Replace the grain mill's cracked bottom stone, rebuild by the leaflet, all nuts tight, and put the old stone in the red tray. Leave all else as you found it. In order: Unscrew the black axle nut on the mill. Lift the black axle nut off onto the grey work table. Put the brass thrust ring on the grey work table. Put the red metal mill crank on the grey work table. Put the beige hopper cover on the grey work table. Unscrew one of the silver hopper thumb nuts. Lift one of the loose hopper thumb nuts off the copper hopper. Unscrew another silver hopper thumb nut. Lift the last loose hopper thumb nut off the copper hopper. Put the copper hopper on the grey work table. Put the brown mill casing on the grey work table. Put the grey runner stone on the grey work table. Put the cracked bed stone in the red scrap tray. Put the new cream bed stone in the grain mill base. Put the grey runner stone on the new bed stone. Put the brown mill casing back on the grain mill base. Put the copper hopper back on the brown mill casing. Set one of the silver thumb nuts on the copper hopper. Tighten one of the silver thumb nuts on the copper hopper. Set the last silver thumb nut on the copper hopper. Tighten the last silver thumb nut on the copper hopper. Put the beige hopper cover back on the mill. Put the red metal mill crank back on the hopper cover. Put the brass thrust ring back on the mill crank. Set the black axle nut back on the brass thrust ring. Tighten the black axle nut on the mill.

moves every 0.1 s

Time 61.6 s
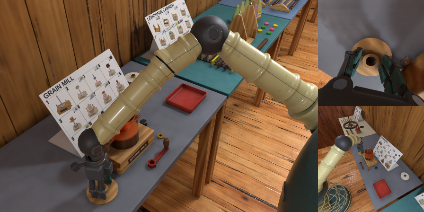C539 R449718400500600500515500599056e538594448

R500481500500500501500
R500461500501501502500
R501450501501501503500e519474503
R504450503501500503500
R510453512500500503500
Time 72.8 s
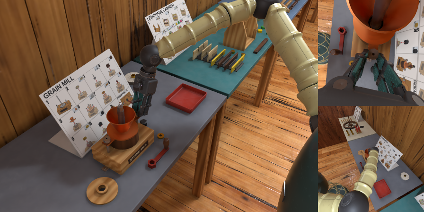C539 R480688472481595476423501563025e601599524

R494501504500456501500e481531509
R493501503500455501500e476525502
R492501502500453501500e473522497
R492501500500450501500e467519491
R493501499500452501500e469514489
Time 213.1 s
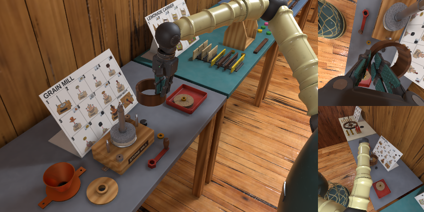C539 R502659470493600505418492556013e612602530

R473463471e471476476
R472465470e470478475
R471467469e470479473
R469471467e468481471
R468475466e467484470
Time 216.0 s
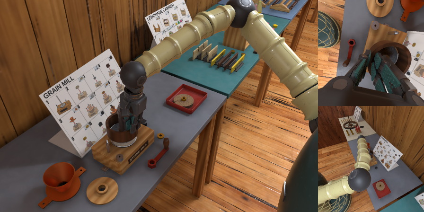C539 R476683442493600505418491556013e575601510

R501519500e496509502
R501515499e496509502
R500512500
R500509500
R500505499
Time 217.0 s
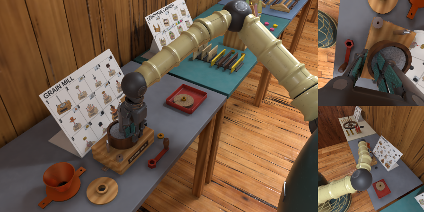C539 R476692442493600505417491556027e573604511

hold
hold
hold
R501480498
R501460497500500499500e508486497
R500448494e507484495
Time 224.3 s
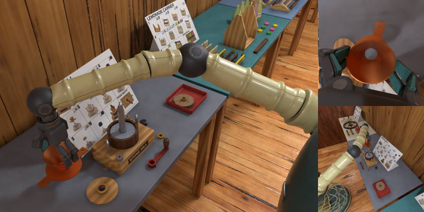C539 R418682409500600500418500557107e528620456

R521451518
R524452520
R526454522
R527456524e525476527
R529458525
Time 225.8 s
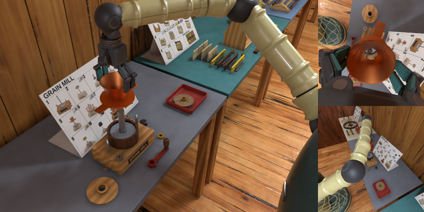C539 R464641450499600500417499556107e572591501

R504539502e500515512
R501541499e497515508
R501540499e496515508
R501540500
R501538500
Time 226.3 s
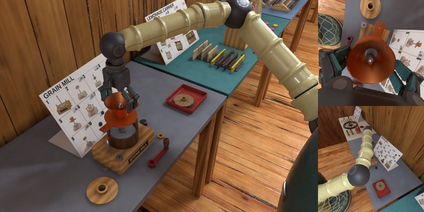C539 R464664450500600500417500556107e571599506

R501531499
R501522499e496511504
R500510499e498508503
Re499502501
hold
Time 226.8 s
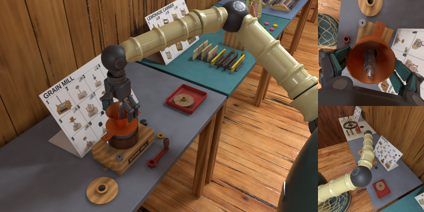C539 R464673450500600500417500556107e570604508

hold
hold
hold
hold
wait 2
R501502499
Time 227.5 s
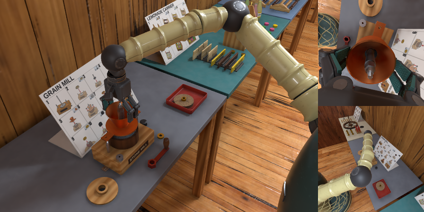C539 R464672450500600500417500556107e570604508

R502506499
R501507499
R500505499
hold
R501499500
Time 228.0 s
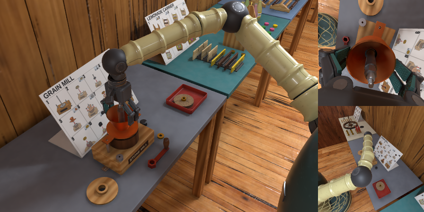C539 R465676450500600500417500556107e570604508

R501498500
hold
R500499499
R500503499
R500507499
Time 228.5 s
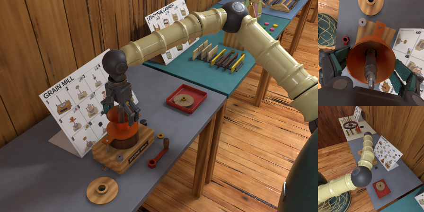C539 R465677450500600500417500556107e570605508

R500505500
hold
R501500500
hold
R501501500500500500514
hold
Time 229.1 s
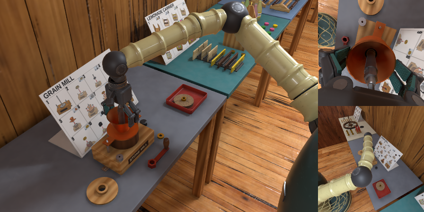C539 R465678450500600500417500556111e569605508

hold
hold
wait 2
R500497499
R500485499
R500472500e503492497
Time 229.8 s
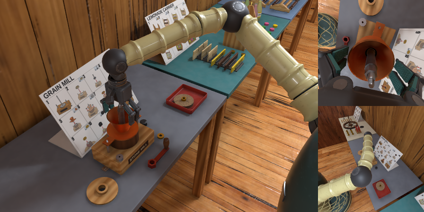C539 R465674450500600500417500556112e570604508

R500467500e503491496
R500471499e503491496
R499483499
hold
R500500500
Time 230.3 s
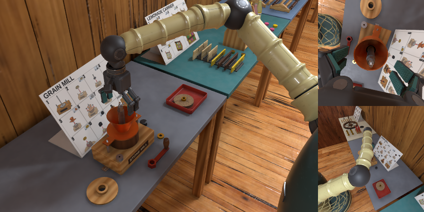C539 R465664450500600500417500556112e571601507

hold
R500497500500499500460
R500482500498496500460
R500465502497493500460
R500453508496491501460e507492501
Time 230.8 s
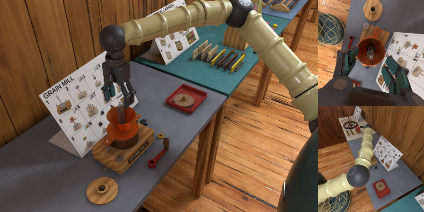C539 R465654451500600497413501550063e573598506

R500450513496490501460e507495503
R499454522496489501500e508497504
R498460530496489501500e507499505
R498473540496489501500e507505509
R498489546496490501500e507511513
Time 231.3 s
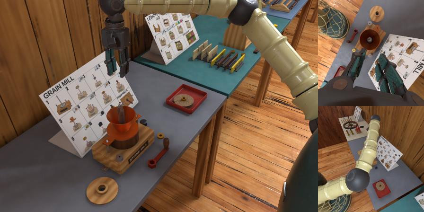C539 R464634467499599489405503531036e577598510

R498510546495490500500e506519517
R499527542496489500500e506524519
R499540533496489501500e505528520
R500546525496489501500e505529519
R501550517496489501500e504527516
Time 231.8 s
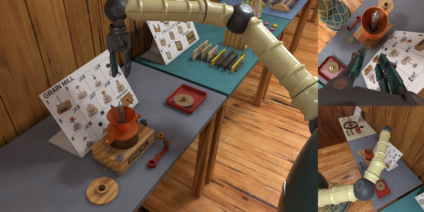C539 R463652486501598480401503510036e580611519

R501552511496489501500e502528514
R501552507496490501500e503531514
R502553502496490501500
R503554499496489501500
R502551496496489501500
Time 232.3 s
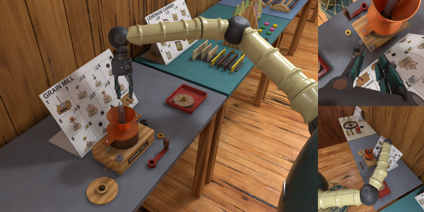C539 R464681488505596473401502489036e580626526

R502543494496491501500e497525506
R501534494497493501500
R501519497
hold
hold
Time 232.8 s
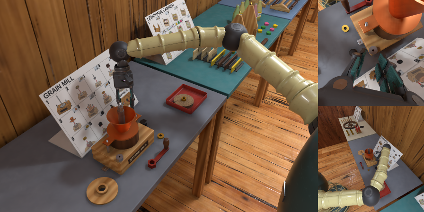C539 R464693486506595470402500481036e579634528

hold
hold
hold
hold
R500511497
R500521494
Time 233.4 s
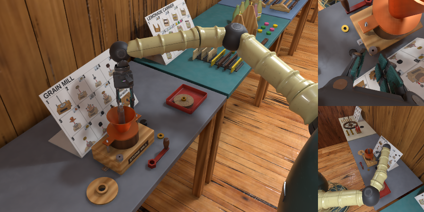C539 R464695486506595470402500481036e579634528

R500522493499500500500
R500515495
R501508497
hold
hold
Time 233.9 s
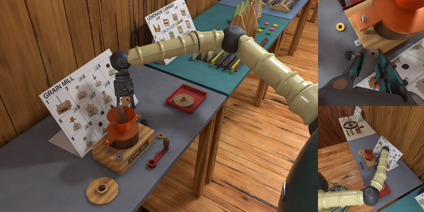C539 R465702484506595469402500481036e579637528

hold
R500499499500500500464
hold
hold
hold
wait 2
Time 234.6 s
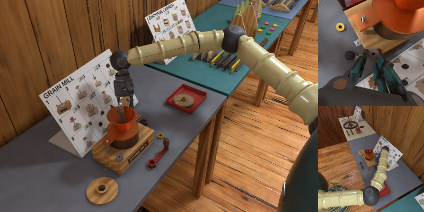C539 R464702484506595469402500481025e579637528

R501487498500495500500e499499499
R503474496500489500500e498494497
R507465490501484500500e497487495
R512463483500479500500e497484494
R514465480500478500500e496486494
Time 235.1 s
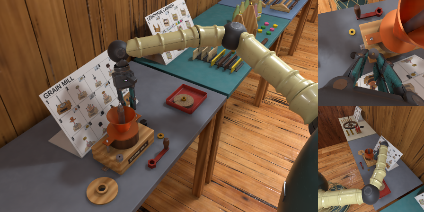C539 R468687479513595472411499455025e578632526

R514471480500480499500
R513484483500483499500
R509495487500488500500
R505501493499494500500
hold
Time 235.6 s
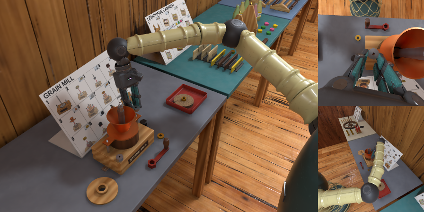C539 R473681473519595476423500436025e577629525

hold
R500499499
hold
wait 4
R499508499
R499516499501499499500
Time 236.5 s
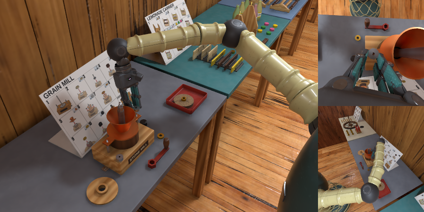C539 R473682472519595476423499437025e577629525

R499516500
R500510500500500500500
R500505500
R500502500
hold
hold
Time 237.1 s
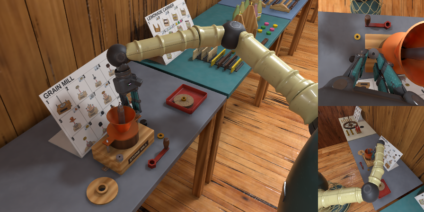C539 R473687472520595476423500436025e576631525

R503502502500521500500e515503510
R507502503500543500500
R509502503501551500500e537497520
R509502501501549499500e535495517
R509502499500547499500e532491513
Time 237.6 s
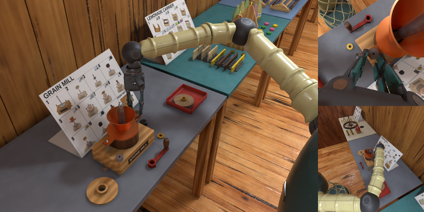C539 R477687474500595469400500500025e590630533

R508502497500546499500e528488509
R507502496500545499500e523487506
R506501495500543499500e517485502
R504501494500541499500e512483499
R503501493500540499500e506482496
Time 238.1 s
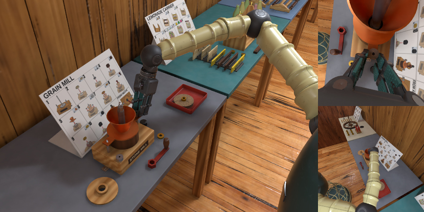C539 R481687472476595479433499574025e603622536

R502501492499540499500e501480493
R501501492499540499500e496478490
R500501491499540499500e491477487
R499501492499536499500e488479486
R498501493499529499500e487483486
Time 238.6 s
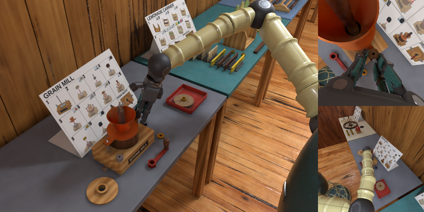C539 R482688468469595501501499600025e601610530

R498501495499520499500e490489490
R498501497499509499500
R498501498499502500500
R498501499
hold
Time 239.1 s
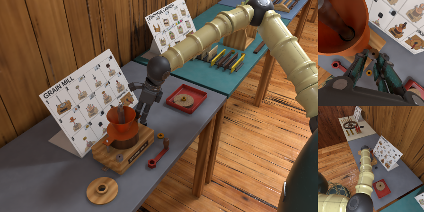C539 R482688467469595507520500598025e599606527

R498501501499492500515
R498500504499476500510
R500499507500464500500e513522516
R501498508500461500500e511526516
R499499507500461500500e506525513
